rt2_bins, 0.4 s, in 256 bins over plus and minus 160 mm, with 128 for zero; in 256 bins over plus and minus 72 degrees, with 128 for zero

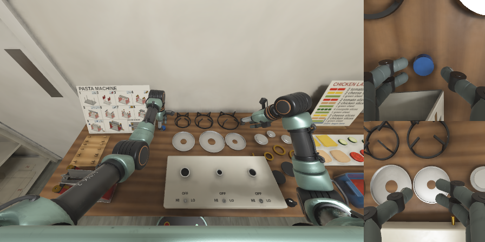R 528 -330 191, 40 10 -91, 0 -99 -11, 31, tips 0 -25 145, 12 23 146, -12 23 146. L 640 124 39, 1 0 -100, -99 12 -1, 45, tips 0 32 146, 12 -31 147, -12 -31 147. Base. Head 0 49. Camera 132 -1 671, 65 0 -76, 0 -100 0

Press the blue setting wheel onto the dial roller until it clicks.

0 128 128 128 128 128 128 192 128 128 128 128 128 128 128 128 128 128 128 115 128 128 128 163 128 128 128 128 128 128 128 128 128 128 128 128 128 128
